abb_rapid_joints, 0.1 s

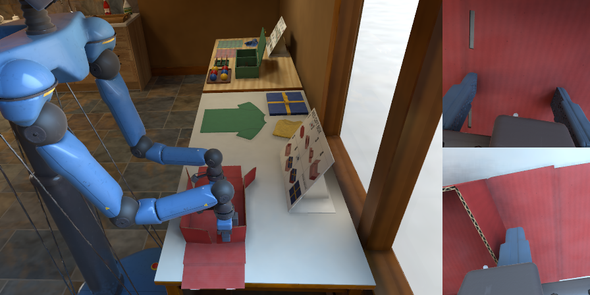R joints -11 14 87 0 -102 9, 513 -132 66, 0 0 -100, 3 -100 0, 0. L joints -14 6 89 0 -95 15, 462 121 15, 0 0 -100, 1 -100 0, 94. Torso joints 718. Base. Camera 593 -882 974, -8 82 -56, 100 5 -6
T_ROB_R: MoveAbsJ [-10.9,14.2,87.5,0.1,-102.0,9.3], vmax, fine, tool0;
T_ROB_R: g_MoveTo 0.0;
T_ROB_L: MoveAbsJ [-14.0,6.0,89.2,-0.1,-95.1,14.6], vmax, fine, tool0;
T_ROB_L: g_MoveTo 93.5;
Set_torso [718.3];
Set_base [0.0,0.0,0.0];

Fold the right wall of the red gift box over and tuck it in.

T_ROB_R: MoveAbsJ [-6.8,13.9,89.8,1.2,-104.2,5.5], vmax, fine, tool0;
T_ROB_R: g_MoveTo 11.0;
T_ROB_L: MoveAbsJ [-14.4,6.1,87.6,-0.4,-93.9,14.6], vmax, fine, tool0;
T_ROB_L: g_MoveTo 94.0;
Set_base [0.1,0.0,0.0];
